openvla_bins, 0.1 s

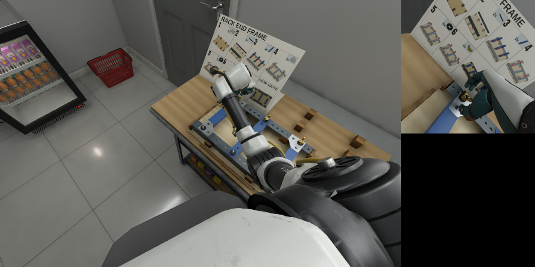R 167 -167 828, 0 54 84, 50 -73 47, 44, tips 15 17 125, 23 76 126, 7 76 125, -10 40 66, -21 39 59. Base. Head -26 57. Camera 709, 0 -54 -84

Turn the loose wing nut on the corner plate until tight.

127 123 129 128 127 127 117 128 128 128 128 128 128 128 128 128 128 128 128 128 128 128 128 128 128 128 128
